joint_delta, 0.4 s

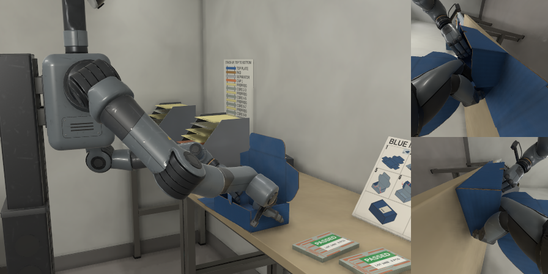R joints 31 38 -53 85 79 -23 -96, 635 -72 828, 73 15 -67, -19 98 1, 9, tips 16 31 124, 24 56 125, 6 56 125, -13 57 121. L joints 4 14 -16 98 38 -49 -84, 593 147 832, 63 9 -77, -16 99 -2, 0, tips 14 -36 122, 24 -49 123, 6 -45 64, -14 -43 56. Torso joints 738. Base. Camera -2 -1288 1344, 31 93 -18, 95 -31 -2

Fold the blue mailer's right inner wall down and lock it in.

R497513506505555485442491t502518495i499493497m500494497r500499500 L470486487523451509535500t504484495i499514493m500500500r500500500 T499 B500500500
